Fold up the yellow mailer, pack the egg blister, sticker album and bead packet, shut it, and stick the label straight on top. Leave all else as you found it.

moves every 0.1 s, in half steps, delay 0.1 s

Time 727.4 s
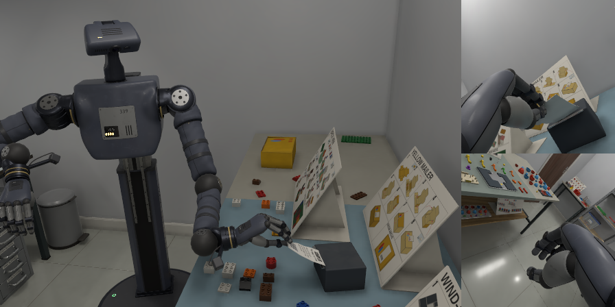C521 R360632465509597477536476410021t515529625i521565625m504565625r488566622l472567609e273600531 L533646463586550508450587496000t516458623i521447626m503447625r488452621l473451610e477643539

L478430499500504500500
L449442501500514500500e504508514
L419456503499524498500
L402466502499530498500
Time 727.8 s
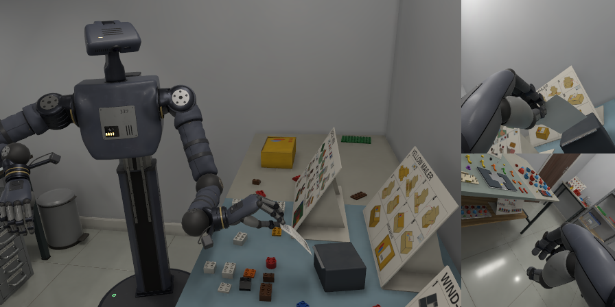C521 R361632465509597477536476410021t515529625i521565625m504565625r488566622l472567609e273600531 L527632463586550504450586498000t516458623i521447626m503447625r488452621l473451610e478643540

L395474501500534500500
L395476501500534500500
L395478501500534500500t500490496i499509496
L395478501500532500500e480514517
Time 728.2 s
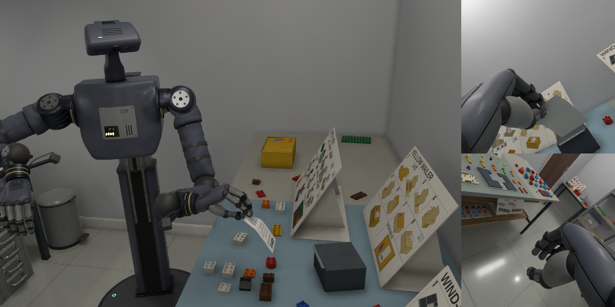C521 R361632465509597477536476410021t515529625i521565625m504565625r488566622l472567609e273600531 L505625462585550483451586510000t516458623i521447626m503447625r488452621l473451610e473648547

L397476500500532500500
L397476500500534500500e485508509
L397476500499534498500e502498499
L397476500499534498500e500496493
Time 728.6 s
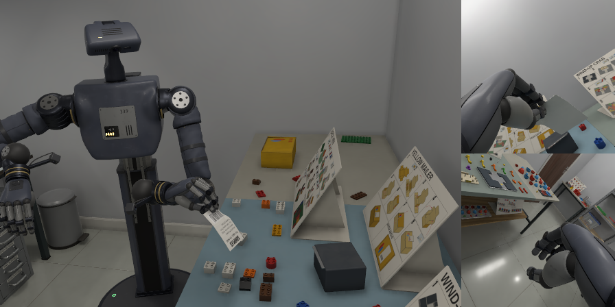C521 R361632465509597477536476410021t515529625i521565625m504565625r488566622l472567609e273600531 L482620462578550462454586522000t515458623i520447625m503447625r488452621l473451610e469651550

L401478500500532500500e487500494
L408480500500530500500e478502495
L420482500500526500500
L453490501500516500500
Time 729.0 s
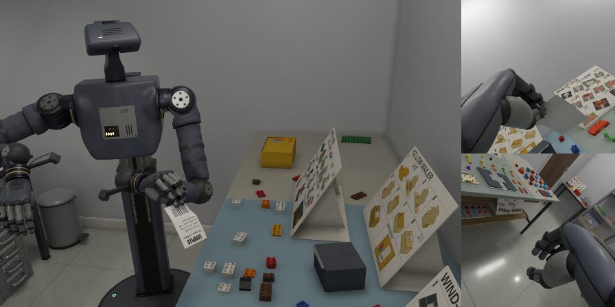C521 R361632465509597477536476410021t515529625i521565625m504565625r488566622l472567609e273599531 L460615461567550445462587531000t515458623i520447625m503447625r488452621l473451610e467651549

L487496501
hold
hold
hold
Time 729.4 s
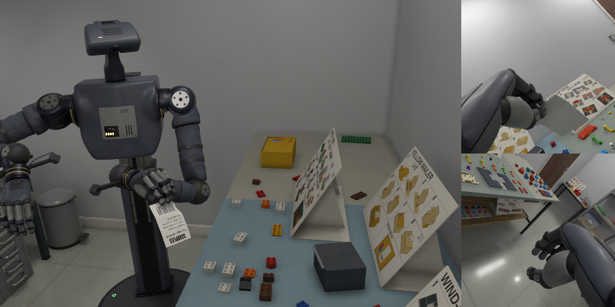C521 R361632465509597477536476410021t515529625i521565625m504565625r488566622l472567609e273600531 L454614461563550440464587534000t515458623i520447625m503447625r488452621l473451610e465651549

hold
L500500500 B500500501
B500500505
B500500510
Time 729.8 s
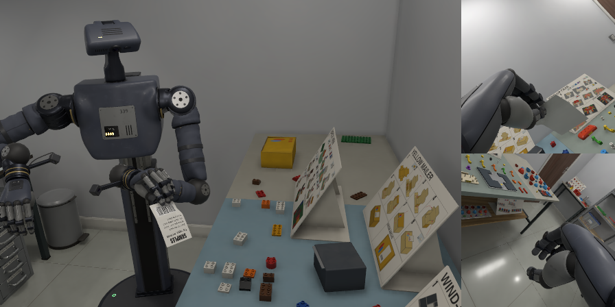C521 R361632465509597477536476410021t515529625i521565625m504565625r488566622l472567609e273600531 L454614461563550440464587534000t515458623i520447625m503447625r488452621l473451610e465651549

B500500517
B501500522
B501500528
R502500499 B501500533
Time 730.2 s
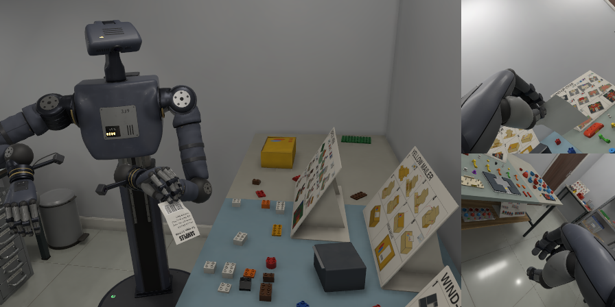C521 R366632464510597478540476412021t515529625i521565625m504565625r488566622l472567609e276599525 L460614464566550443462587532000t515458623i520447625m503447625r488452621l473451610e467651552

L503500501 B500500538
B501500542
B501500547
R503500501 B501500552
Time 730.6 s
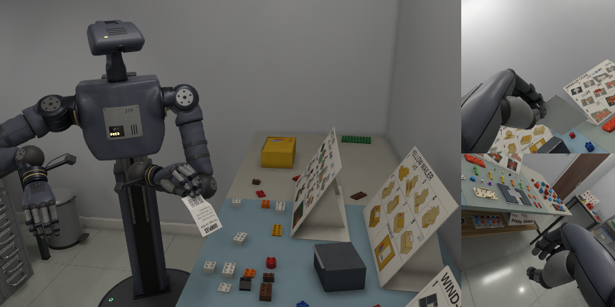C521 R381632461512597479549476416021t515529625i521565625m504565625r488566622l472567609e285600512 L474614472572550451459587528000t515458623i520447625m503447625r488452621l473451610e472651559

B501500557
L501500502 B501500561
B501500565
B501500568
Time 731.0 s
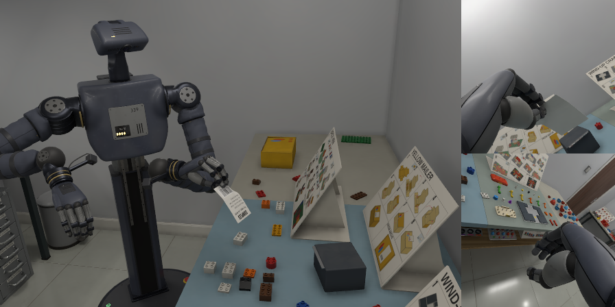C521 R404632460516597481563476426021t515529625i521565625m504565625r488566622l472567609e301600494 L494614486579550463455587521000t515458623i520447625m503447625r488452621l473451610e477651572

B501500572
B502500575
L501500502 B502500577
R503500501 B502500580
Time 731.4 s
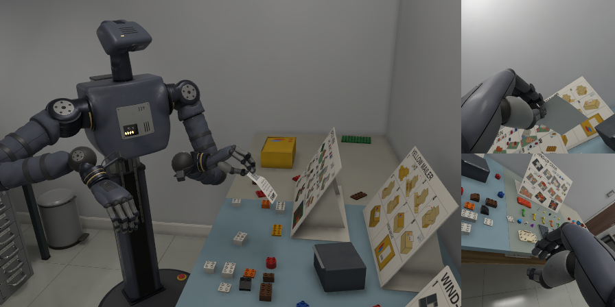C521 R433632464519597485577476441021t515529625i521565625m504565625r488566622l472567609e324600476 L515614509585550481452587511000t515458623i520447625m503447625r488452621l473451610e480651590

B501500582
B501500584
B501500585
B502500587
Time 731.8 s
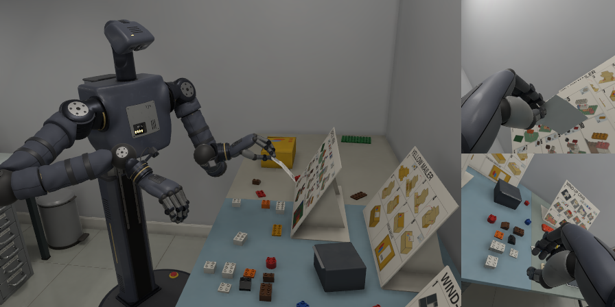C521 R464632476522597490589476461021t515529625i521565625m504565625r488566622l472567609e356600461 L532614539587550502450587499000t515458623i520447625m503447625r488452621l473451610e479651609

B502500587
B502500587
B502500587
B502500588
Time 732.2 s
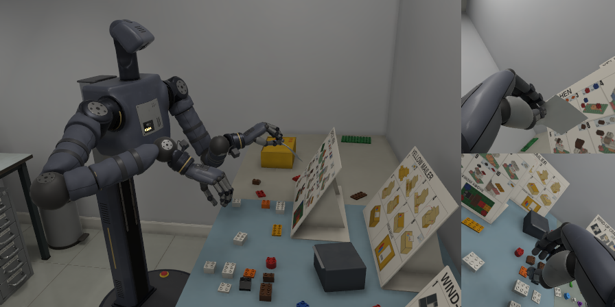C521 R492632497524597496596476485021t515529625i521565625m504565625r488566622l472567609e391600455 L542614576583550524452587486000t515458623i520447625m503447625r488452621l473451610e472651630

B501500587
B501500585
B502500583
B502500582
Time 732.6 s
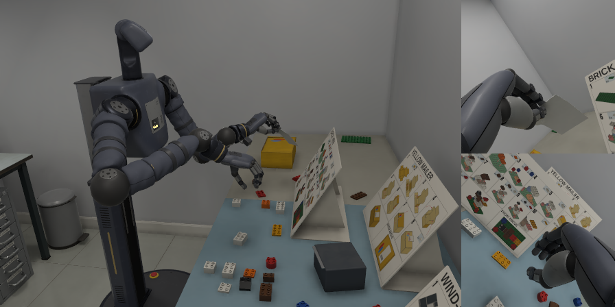C521 R514632525524597503596476510021t515529625i521565625m504565625r488566622l472567609e428600458 L542614613574550545457587474000t515458623i520447625m503447625r488452621l473451610e461651647

B502500580
B501500577
B501500574
B501500571
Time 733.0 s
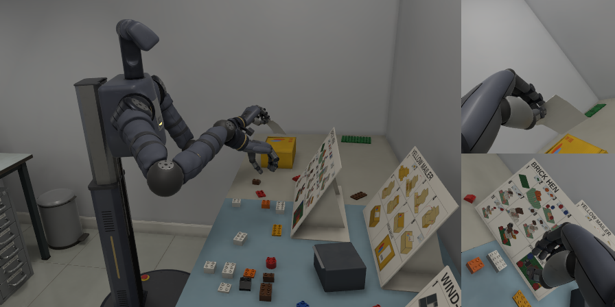C521 R528632554523597508591476533021t515529625i521565625m504565625r488566622l472567609e460600469 L534614647561550561465587465000t515458623i520447625m503447625r488452621l473451610e447651661

R499498498 B502500568
B502500564
B501500559
B501500555
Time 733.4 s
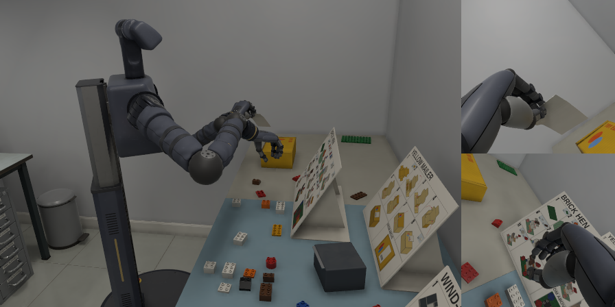C521 R533632581521597513583476551021t515529625i521565625m504565625r488566622l472567609e484600484 L521614674548550572473587458000t515458623i520447625m503447625r488452621l473451610e433651669

L499498498 B501500551
B501500546
B501500541
B501500536
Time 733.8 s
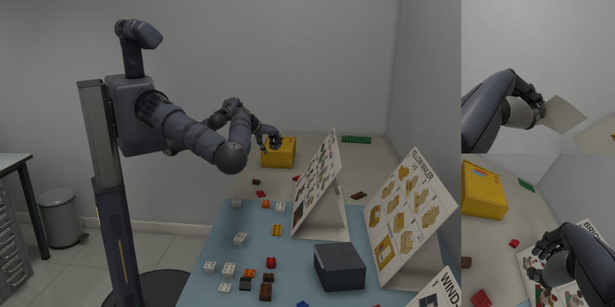C521 R534632602518597516574476563021t515529625i521565625m504565625r488566622l472567609e500600498 L507614691536550579479587455000t515458623i520447625m503447625r488452621l473451610e421651674

R499500498 B501500531
B500500526
R501500497 B500500520
L501500497 B500500515
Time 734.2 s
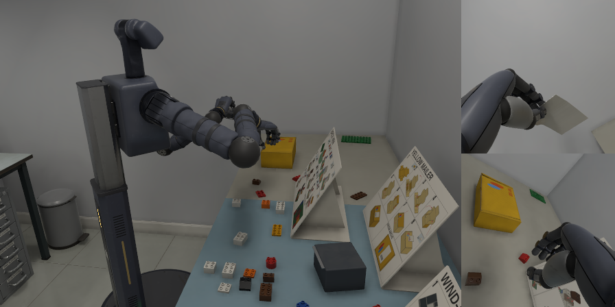C521 R532632615517597517567476570021t515529625i521565625m504565625r488566622l472567609e509600508 L497614701528550582484587453000t515458623i520447625m503447625r488452621l473451610e413651675

R501500497 B500500509
hold
hold
hold
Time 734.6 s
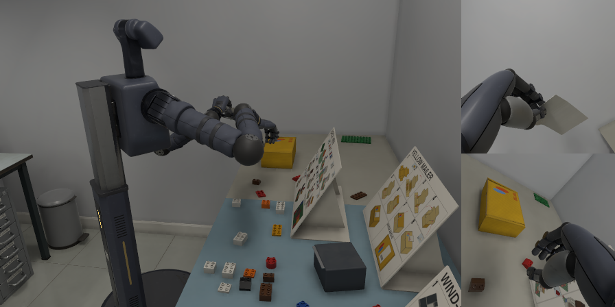C521 R532632619516597518565476572021t515529625i521565625m504565625r488566622l472567609e512599511 L494614704526550583485587452000t515458623i520447625m503447625r488452621l473451610e411651676

R512508523497500502500 L513504494500512500500e492496521
R525518548496500505500 L525510491500526500500e482494532
R532522560496502505500 L532514494500530500500e477496531
R531522558495502503500 L532514494500530500500
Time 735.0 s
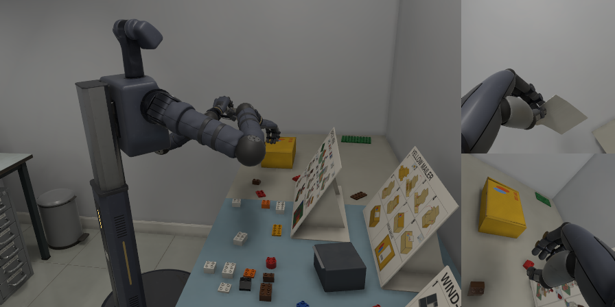C521 R534634623514598516565478572021t515529625i521565625m504565625r488566622l472567609e514602517 L497615703533549580481587454000t515458623i520447625m503447625r488452621l473451610e409650679

R529520555493500504500 L531512490500532500500
R529520555494500506500 L530512488500532500500
R529520555496502505500 L531512490500532500500
R529522555495502503500 L532512494497532499500
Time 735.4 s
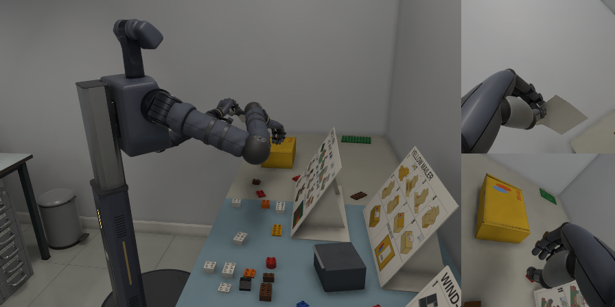C521 R541638635511599512567484573021t515529625i521565625m504565625r488566622l472567609e518607531 L505618700550549571471587460000t515458623i520447625m503447625r488452621l473451610e405649684

R530520557495500503500 L532512494499532498500
R530520557496500505500 L531512493500530500500
R529520555496500505500 L531512493500530500500e485480537
R529520555495502503500 L531510493500530500500
